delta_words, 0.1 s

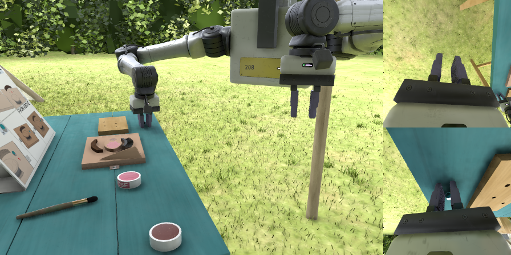R -174 314 1106, -7 98 16, -92 0 -40, 14. L 214 151 599, -4 99 -12, -96 0 30, 22. Base. Camera 330, 0 29 96, 100 1 0

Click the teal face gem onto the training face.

R up 4 tipaway 0 close 14 L right 0 B500500500
